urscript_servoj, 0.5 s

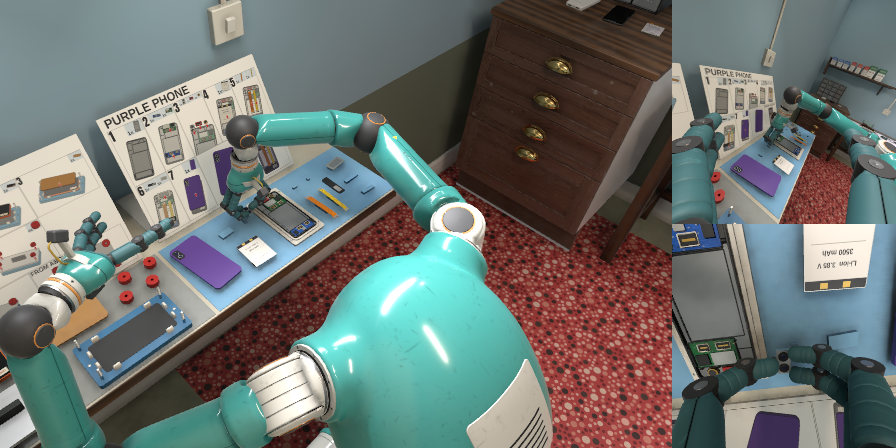R joints 125 48 -66 88 95 -100 -18, 560 -49 26, 2 2 -100, 6 100 2, 8, tips 0 -13 129, 12 12 131, -12 12 131. L joints 59 63 44 115 119 -79 97, 448 269 290, 42 -91 -7, -85 -42 31, 126, tips 0 75 145, 12 -74 147, -12 -74 147. Torso joints 260. Base. Camera -226 504 967, 47 -52 -72, -71 -70 4
servoj([2.1778, 0.8311, -1.1565, 1.5295, 1.6498, -1.7371, -0.3111]) # right
rq_move(238) # right
set_thumb([0.000, -0.013, 0.129]) # right
set_index([0.012, 0.012, 0.131]) # right
set_middle([-0.012, 0.012, 0.131]) # right
servoj([1.0324, 1.1056, 0.7727, 2.0079, 2.0813, -1.3776, 1.6870]) # left
rq_move(0) # left
set_thumb([0.000, 0.075, 0.145]) # left
set_index([0.012, -0.074, 0.147]) # left
set_middle([-0.012, -0.074, 0.147]) # left
set_torso([0.260])
set_base([0.000, 0.000, 0.0000])

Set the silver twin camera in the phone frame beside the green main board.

servoj([2.1162, 0.9660, -1.1341, 1.6093, 1.6723, -1.6861, -0.4338]) # right
rq_move(255) # right
set_thumb([0.000, -0.011, 0.128]) # right
set_index([0.012, 0.010, 0.130]) # right
set_middle([-0.012, 0.010, 0.130]) # right
servoj([1.0300, 1.1027, 0.7730, 2.0079, 2.0805, -1.3786, 1.6848]) # left
set_torso([0.261])
